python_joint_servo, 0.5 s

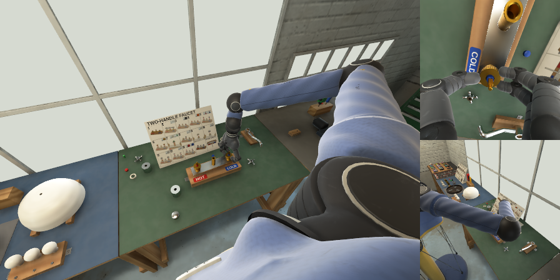R joints 86 73 -110 117 -69 -12 133, 557 -491 93, 0 0 -100, 100 -1 0, 32, tips 0 -30 158, 15 25 160, -15 24 160. Torso joints 879. Base. Camera 122 -57 846, 58 -40 -71, -57 -82 0
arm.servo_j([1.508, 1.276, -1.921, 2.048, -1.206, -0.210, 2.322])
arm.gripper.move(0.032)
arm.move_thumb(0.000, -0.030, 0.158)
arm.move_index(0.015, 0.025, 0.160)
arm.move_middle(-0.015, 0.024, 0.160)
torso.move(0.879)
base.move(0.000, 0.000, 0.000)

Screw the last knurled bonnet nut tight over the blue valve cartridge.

arm.servo_j([1.499, 1.275, -1.909, 2.048, -1.213, -0.211, 2.853])
arm.gripper.move(0.017)
arm.move_thumb(0.000, -0.021, 0.155)
arm.move_index(0.015, 0.018, 0.157)
arm.move_middle(-0.015, 0.018, 0.157)
